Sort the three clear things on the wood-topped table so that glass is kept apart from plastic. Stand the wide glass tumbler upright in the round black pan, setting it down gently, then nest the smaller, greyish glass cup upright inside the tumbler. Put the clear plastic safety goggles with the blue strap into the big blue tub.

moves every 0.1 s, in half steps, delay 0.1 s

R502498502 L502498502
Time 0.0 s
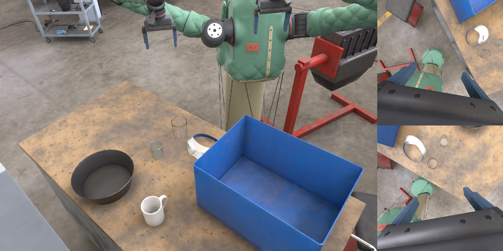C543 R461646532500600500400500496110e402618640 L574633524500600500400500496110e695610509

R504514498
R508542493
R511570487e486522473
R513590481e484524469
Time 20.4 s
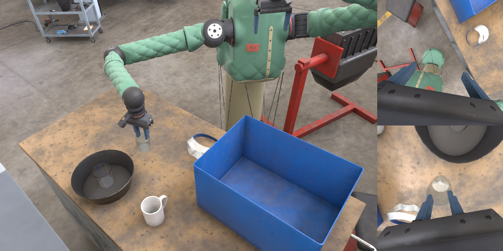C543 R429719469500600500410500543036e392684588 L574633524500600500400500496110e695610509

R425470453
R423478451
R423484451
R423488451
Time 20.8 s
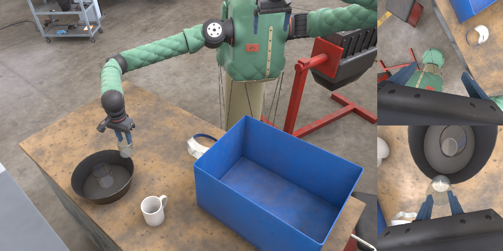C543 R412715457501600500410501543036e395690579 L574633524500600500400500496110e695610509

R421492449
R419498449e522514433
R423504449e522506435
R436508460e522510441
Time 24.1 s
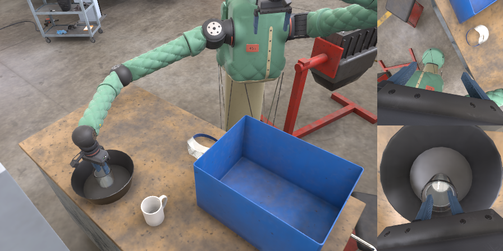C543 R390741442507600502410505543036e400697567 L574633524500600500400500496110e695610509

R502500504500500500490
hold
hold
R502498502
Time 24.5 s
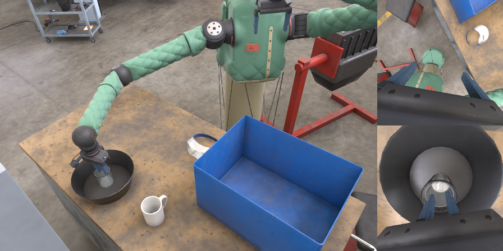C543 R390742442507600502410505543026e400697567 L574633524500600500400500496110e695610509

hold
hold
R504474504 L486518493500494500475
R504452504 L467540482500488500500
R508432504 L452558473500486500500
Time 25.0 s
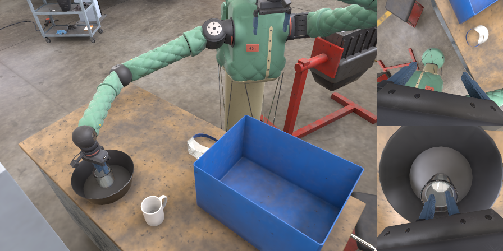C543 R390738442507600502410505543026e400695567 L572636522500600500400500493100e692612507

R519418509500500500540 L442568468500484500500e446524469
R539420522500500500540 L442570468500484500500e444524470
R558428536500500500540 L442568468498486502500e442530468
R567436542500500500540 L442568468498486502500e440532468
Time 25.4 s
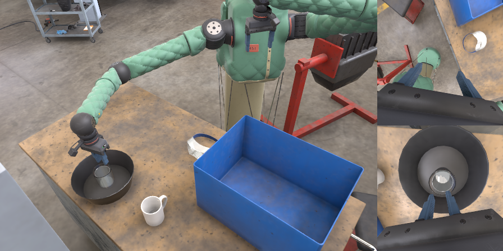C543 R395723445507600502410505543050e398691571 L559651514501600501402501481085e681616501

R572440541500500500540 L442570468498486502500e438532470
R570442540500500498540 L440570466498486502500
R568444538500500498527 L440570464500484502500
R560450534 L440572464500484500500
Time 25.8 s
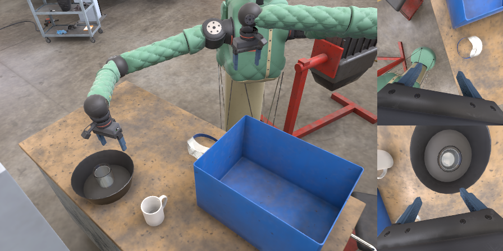C543 R410710454506600501410505543110e395686577 L545667506500600500404500470085e670622496

R547464525 L440568466498486500500
R527478516 L440570466498486502500e435538480
L440570468498486502500e435540482
L440572466500484502500e431540484
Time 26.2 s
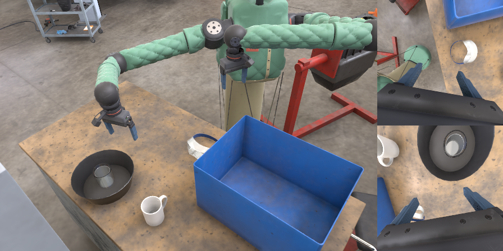C543 R418705458507600501410505543110e394685578 L532683498501600500408501460085e657629491

L440568466500484502500e431542486
L440568466498486502500
R504494504 L440572466498486502500
L440570466498484500500
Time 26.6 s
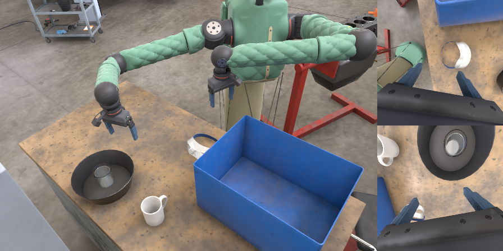C543 R418705458507600502410506543110e395685578 L518699489500600500414500450085e643637489

L442568466500484500500
L438570466498486502500
R502496502 L440570464498486502500
L440568466498486502500
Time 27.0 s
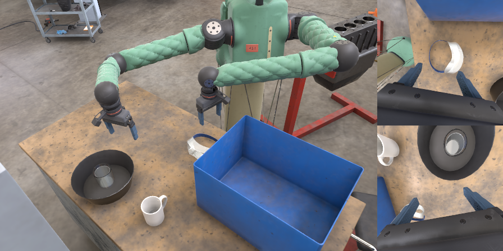C543 R418704458507600502410506543110e395685578 L505715481501600500420501440085e629647487

L442566468500484502500
L452556473498484502500
L465542480498486500500
L483518489
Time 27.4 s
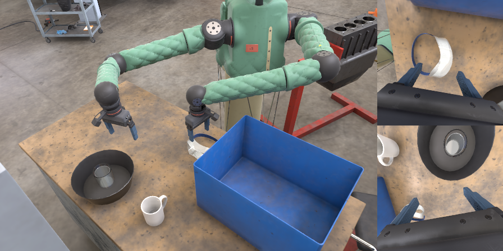C543 R418705458507600502410506543110e395685578 L493729474501600500427501431085e618655488

L496502498
L502498502500498502500
hold
hold
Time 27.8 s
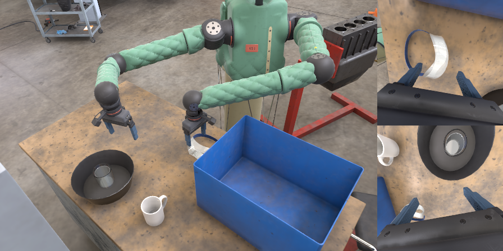C543 R418704458507600502410506543110e395685578 L492731473500600500429500429085e617656488

hold
L502496504
hold
R502496502
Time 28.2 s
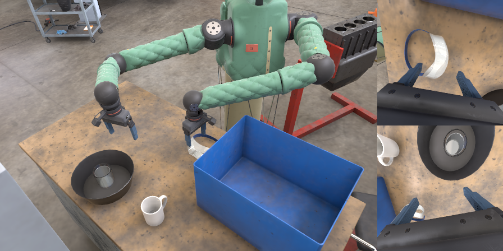C543 R418705458507600502410506543110e395685578 L492731473500600500429500429085e617656488

hold
hold
L502516500
L502538500
L502546502500498500500
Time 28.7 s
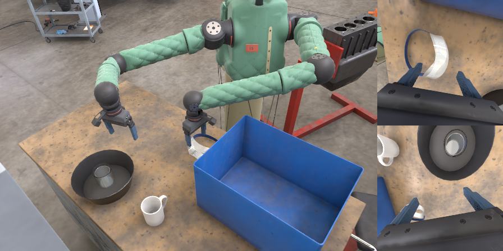C543 R418704458507600502410506543110e395685578 L492734473500600500429501429085e617658488

L502542502
R504496502 L502540502
L504536502e482528503
L504520502
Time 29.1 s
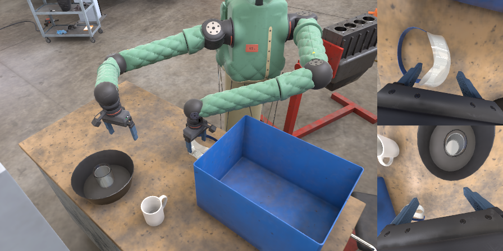C543 R418705458507600502410506543110e395685578 L492744473500600501430501429085e616663488

hold
L502498502
hold
hold
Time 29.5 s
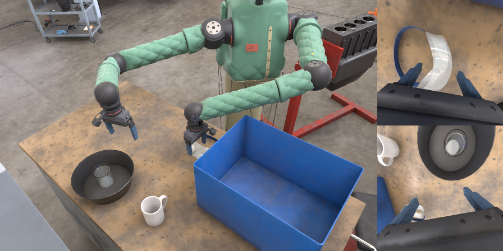C543 R418705458507600502410506543110e395684578 L492746473500600500430501429085e616663488

hold
L504496502
L506494504
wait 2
L502496502
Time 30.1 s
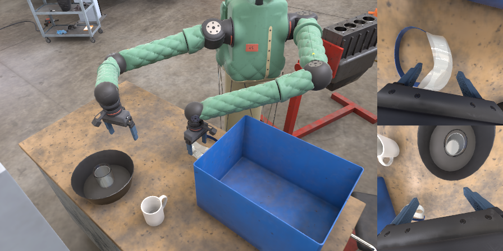C543 R418705458507600502410506543110e395684578 L492745473500600500430500429085e616663488

hold
L502496502498500500460
L502496502498500500460
L502496502500500500460
L502496502500500500460
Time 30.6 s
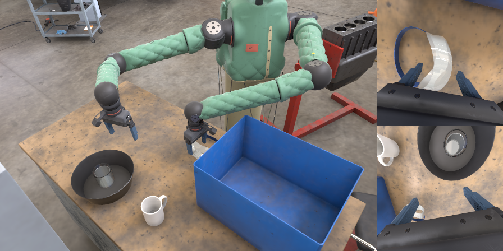C543 R418705458507600502410506543110e395684578 L492745473500600500430500429062e616662488

L502496502500500500477
hold
hold
hold
L502488502500500502490
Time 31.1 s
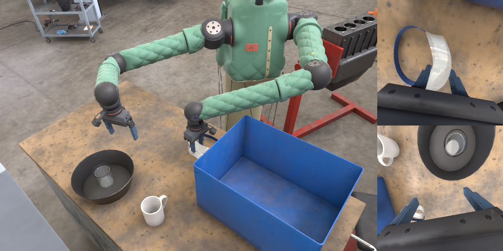C543 R418705458507600502410506543110e395684578 L492745473501600500430500429044e616662488

L502466502500500502490
L504438502500500500490
L502412504
L502396504
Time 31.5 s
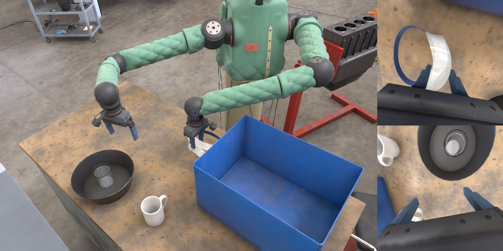C543 R418705458507600502410506543110e395684578 L492734473500600500430500429043e617656488

L502390504500502500500
L502392502
L502392500500502500500
L506392498500502500500
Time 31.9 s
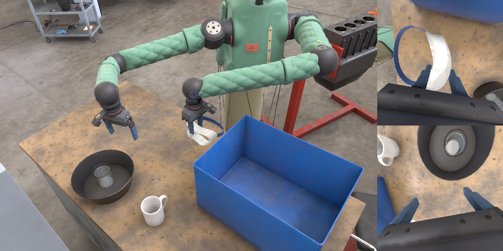C543 R418705458507600502410506543110e395684578 L492711473500600500429500430043e618645489

L513392491500502500500
L519396483500502500500
L528402472500502500500
L537412460500504500500e503470508
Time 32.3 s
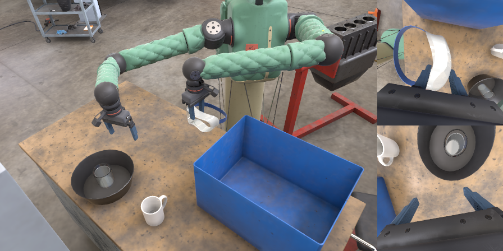C543 R418705458507600502410506543110e395684578 L496689469500600500428500431043e622635491

L543422449
L552432439
L558444434500502500500
L563456430
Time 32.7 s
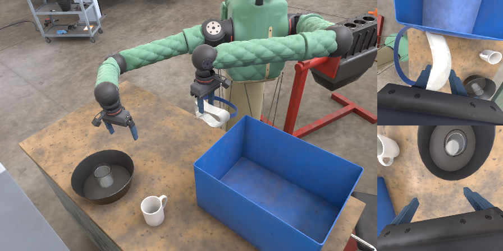C543 R418705458507600502410506543110e395685578 L507674456500600500426500432043e629629492

L565466426500502500500
L565474424
L567480422500502498500
L569484422
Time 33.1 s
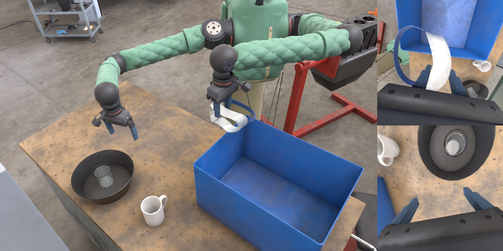C543 R418705458507600502410506543110e395685578 L521669439500600501425500433043e637629491

L567490422498502500500
L569496420498504500500
L569508422
L563516430500502500500
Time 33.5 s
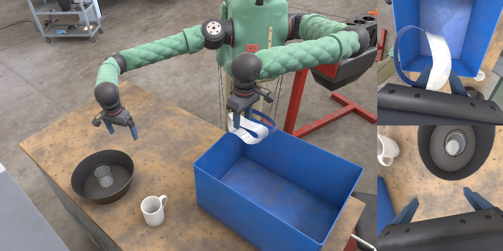C543 R418705458507600502410506543110e394685578 L536669421500600500424500435043e643631490

L545524449
L530522468498502500500
L515510489
L506498500
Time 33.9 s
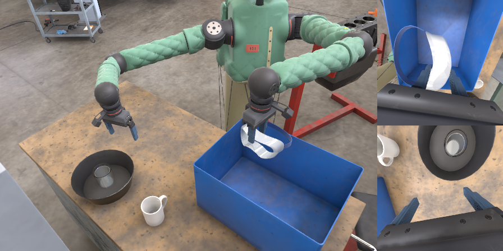C543 R418705458507600502410506543110e394684578 L543674413500600500423500436043e645634489

hold
hold
Le470498502
Le467478508
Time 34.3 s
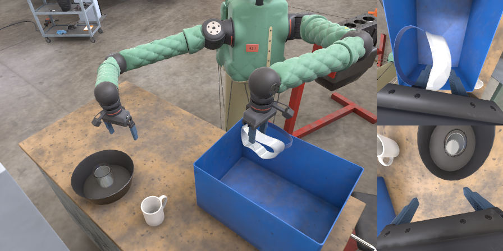C543 R418705458507600502410506543110e394685578 L543674413500600500423500436043e645633490

Le467466512
Le465464514
Le463466514
Le463478512
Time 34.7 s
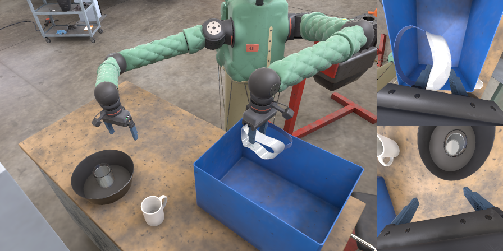C543 R418705458507600502410506543110e394684578 L543674413500600500423500436043e643623493

hold
hold
hold
hold
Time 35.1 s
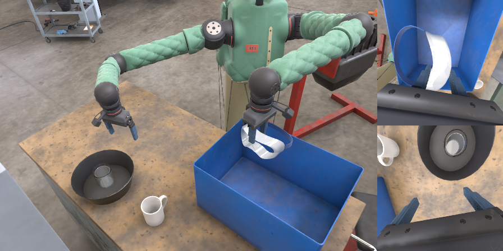C543 R418705458507600502410506543110e395685578 L543674413500600500423500436043e643620494

hold
L504524504
L504556504
L504580504e483548483
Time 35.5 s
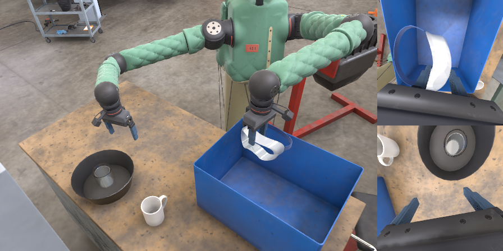C543 R418704458507600502410506543110e394685578 L543680413500600500423500436043e644623493

L504588502e485552483
L504594502e481558481
L504594502
L504592504
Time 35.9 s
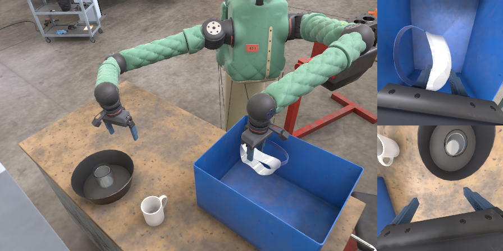C543 R418705458507600502410506543110e394685578 L543701413500600500423500436043e645631490

L502594506
L502594502
L502592502e473564486
L504592504e471564486
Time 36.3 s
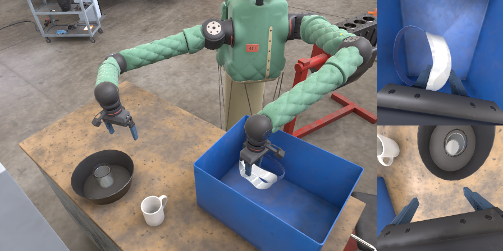C543 R418705458507600502410506543110e394684578 L543722413500600500423500436043e645642487

L504588504e471564488
L502576504e469560490
L502558502e468552492
L504538502
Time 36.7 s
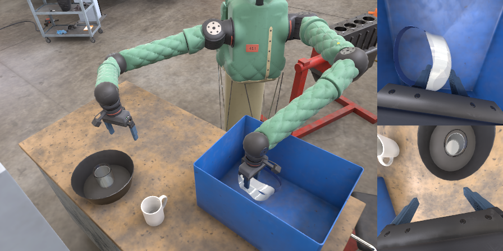C543 R418705458507600502410506543110e394684578 L543739413500600500423500436043e644651486

L504526504
L502514504
L502508502500500500532
L502504502
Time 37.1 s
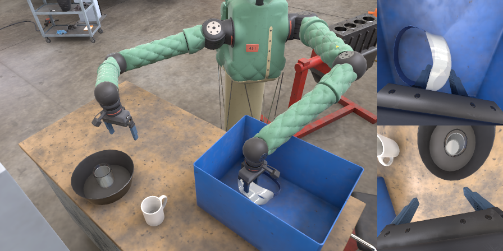C543 R418705458507600502410506543110e394684578 L543744413500600500423500436052e644654485

hold
L502496502
hold
hold
L502472502
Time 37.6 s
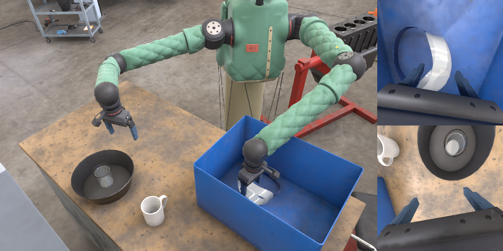C543 R418705458507600502410506543110e394684578 L543745413500600500423500436075e643654485

L502444502
L502414502
L504398504
L504386502e481458509
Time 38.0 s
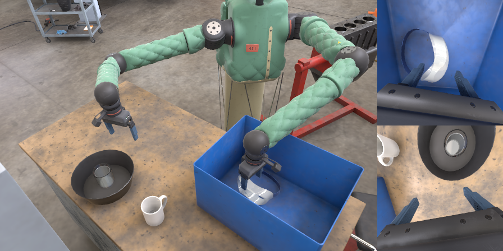C543 R418705458507600502410506543110e394684578 L543729413500600500423500436075e645646487

L504384502e477456511
L502388502
L502384502500500500513
L504386506
